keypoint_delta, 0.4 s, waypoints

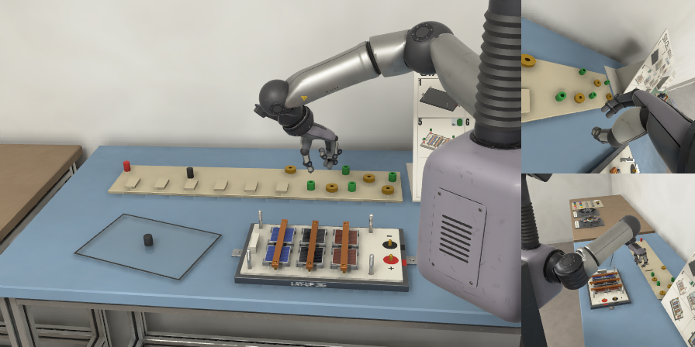R 95 588 1195, 2 100 0, 89 -1 45, 28, tips 13 20 104, 20 60 105, 5 59 105, -9 34 55. Base. Camera 694, -2 45 89, 100 5 0

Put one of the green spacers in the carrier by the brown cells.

R487551577520501505485500507t500503500i500495500m500496501 B500500500
